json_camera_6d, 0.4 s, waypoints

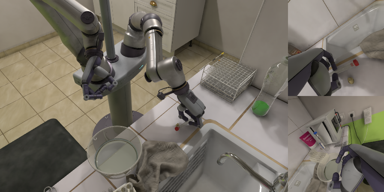R -122 3 722, 66 75 3, -70 63 -34, 10, tips 17 29 113, 25 73 114, 6 37 99, -11 31 88. L 181 111 859, 0 70 71, -82 -41 40, 0, tips 18 -39 113, 24 -60 114, 6 -31 81, -11 -28 71. Camera 1583, 0 -70 -71
{"right": {"position": [-0.122, 0.003, 0.722], "rotation": [0.270, -0.202, -0.942, -0.701, 0.630, -0.336], "gripper": 0.010, "thumb": [0.017, 0.029, 0.113], "index": [0.025, 0.073, 0.114], "middle": [0.006, 0.037, 0.099], "ring": [-0.011, 0.031, 0.088]}, "left": {"position": [0.181, 0.111, 0.859], "rotation": [-0.568, 0.585, -0.579, -0.823, -0.407, 0.396], "gripper": 0.000, "thumb": [0.018, -0.039, 0.113], "index": [0.024, -0.060, 0.114], "middle": [0.006, -0.031, 0.081], "ring": [-0.011, -0.028, 0.071]}}

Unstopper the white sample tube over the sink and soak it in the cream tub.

{"right": {"position": [-0.090, 0.020, 0.738], "rotation": [0.244, -0.270, -0.931, -0.595, 0.716, -0.364], "gripper": 0.010, "thumb": [0.017, 0.028, 0.113], "index": [0.025, 0.073, 0.114], "middle": [0.005, 0.037, 0.099], "ring": [-0.011, 0.031, 0.088]}, "left": {"position": [0.188, 0.111, 0.829], "rotation": [-0.718, 0.510, -0.474, -0.692, -0.451, 0.563], "gripper": 0.000, "thumb": [0.019, -0.048, 0.107], "index": [0.023, -0.051, 0.108], "middle": [0.005, -0.032, 0.079], "ring": [-0.011, -0.028, 0.071]}}
